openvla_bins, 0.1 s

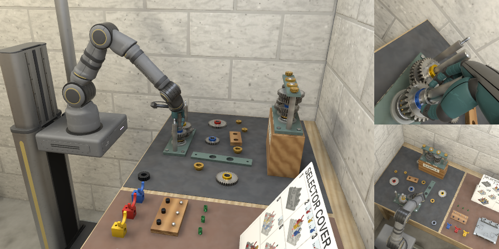R -36 6 1345, 3 91 41, 31 -40 86, 28, tips 12 18 104, 21 59 105, 4 59 105. Base. Camera 1478, 0 -91 -41

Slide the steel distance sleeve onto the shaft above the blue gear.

128 128 128 128 128 128 125 128 129 128 128 128 128 129 129 128 128 128 128
